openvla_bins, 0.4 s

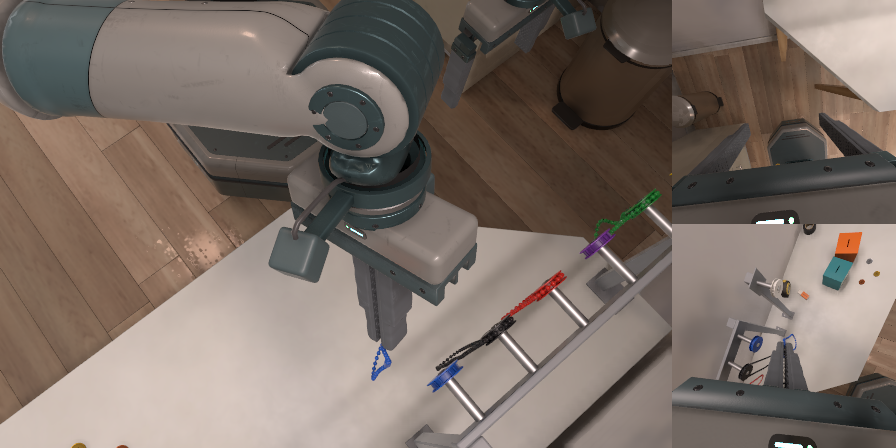R 44 89 522, 10 66 75, -75 -44 49, 4. L 208 -212 828, 1 31 95, -78 60 -19, 128. Camera 889, -1 -32 -95

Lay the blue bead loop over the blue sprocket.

140 145 115 127 144 151 12 128 128 128 128 128 128 255
